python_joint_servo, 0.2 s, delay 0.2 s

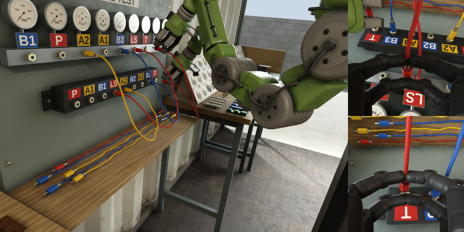R joints 5 4 56 76 138 129 39, 633 -229 214, 55 2 -83, -3 100 1, 0, tips 19 -7 131, 18 7 131, -18 6 132, -18 -5 132. L joints -36 34 55 55 110 141 64, 611 -108 364, 58 -12 -81, 0 99 -15, 0, tips 19 9 131, 18 -7 131, -18 -6 131, -18 5 131. Torso joints 662. Base. Camera 176 708 452, 37 -86 -36, -90 -43 10
right.servo_j([0.086, 0.074, 0.981, 1.326, 2.400, 2.251, 0.686])
right.gripper.move(0.000)
right.move_thumb(0.019, -0.007, 0.131)
right.move_index(0.018, 0.007, 0.131)
right.move_middle(-0.018, 0.006, 0.132)
right.move_ring(-0.018, -0.005, 0.132)
left.servo_j([-0.621, 0.597, 0.959, 0.956, 1.928, 2.464, 1.122])
left.gripper.move(0.000)
left.move_thumb(0.019, 0.009, 0.131)
left.move_index(0.018, -0.007, 0.131)
left.move_middle(-0.018, -0.006, 0.131)
left.move_ring(-0.018, 0.005, 0.131)
torso.move(0.662)
base.move(0.000, 0.000, 0.000)

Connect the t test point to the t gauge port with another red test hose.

right.servo_j([0.086, 0.073, 0.982, 1.327, 2.399, 2.252, 0.685])
right.move_thumb(0.019, -0.001, 0.127)
right.move_index(0.018, -0.004, 0.125)
right.move_middle(-0.018, -0.006, 0.125)
right.move_ring(-0.018, 0.007, 0.125)
left.servo_j([-0.618, 0.594, 0.963, 0.958, 1.928, 2.466, 1.119])
left.move_thumb(0.019, 0.002, 0.127)
left.move_index(0.018, 0.003, 0.124)
left.move_middle(-0.018, 0.006, 0.124)
left.move_ring(-0.018, -0.007, 0.124)
